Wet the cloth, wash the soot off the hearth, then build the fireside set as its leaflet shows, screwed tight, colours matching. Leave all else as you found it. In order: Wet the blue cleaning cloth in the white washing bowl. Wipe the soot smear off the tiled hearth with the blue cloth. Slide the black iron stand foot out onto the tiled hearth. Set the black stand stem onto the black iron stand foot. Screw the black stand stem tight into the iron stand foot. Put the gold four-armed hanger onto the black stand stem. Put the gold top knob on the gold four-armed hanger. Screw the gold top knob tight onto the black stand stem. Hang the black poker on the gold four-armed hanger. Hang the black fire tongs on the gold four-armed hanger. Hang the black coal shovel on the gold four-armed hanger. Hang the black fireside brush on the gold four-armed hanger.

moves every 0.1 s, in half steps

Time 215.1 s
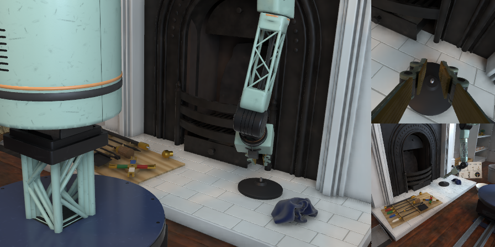C517 R570650637523565572597493475030e561478584

R465484527494460477500
R466494531496458476500
R463500531496458476500
R462500530497458475503
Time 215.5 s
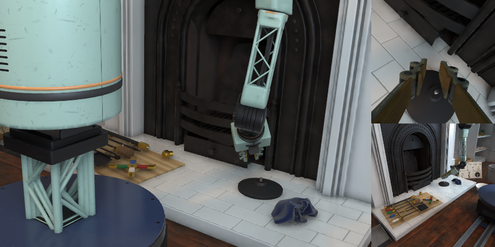C517 R562649644514565575596474505030e560476587

R462500530497456475500
R463502528497458475500
R465502530499458473500
R465502530500458475500
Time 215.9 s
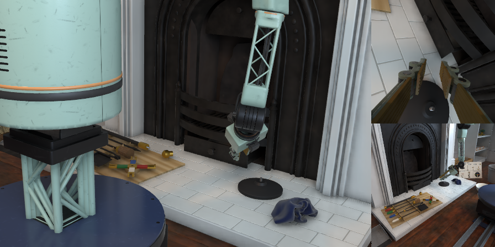C517 R554649650503565576582455535033e557477590

R466500528500458475500
R465500527501460473500
R466500528501460473500
R466502528501460473503
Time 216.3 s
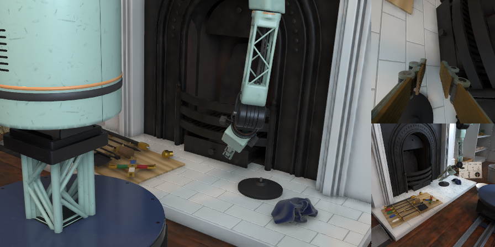C517 R546650657493565576557440556033e554477593

R467500527503460475500
R465502527504460473500
R465502527504460473500
R466502525504460473500
